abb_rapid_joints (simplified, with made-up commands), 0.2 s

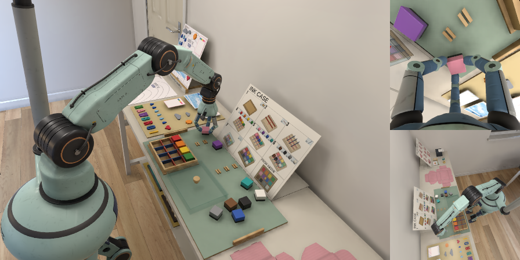R joints -22 54 68 -3 51 -83, 572 239 51, 0 1 -100, -28 96 1, 37, tips 0 -26 147, 23 13 146, -23 14 147. Torso joints 290. Base. Camera 12 -705 836, 38 71 -59, 90 -44 4
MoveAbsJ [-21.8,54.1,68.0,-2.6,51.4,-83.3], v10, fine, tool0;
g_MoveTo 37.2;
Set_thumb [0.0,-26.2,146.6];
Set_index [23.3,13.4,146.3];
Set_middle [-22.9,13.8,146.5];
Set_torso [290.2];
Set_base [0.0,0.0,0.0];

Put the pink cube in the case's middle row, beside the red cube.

MoveAbsJ [-23.1,46.9,78.3,-2.9,48.5,-87.5], v300, fine, tool0;
g_MoveTo 22.2;
Set_thumb [0.0,-17.1,143.3];
Set_index [12.7,7.2,142.0];
Set_middle [-12.9,6.8,142.5];
Set_base [-0.2,0.0,0.0];
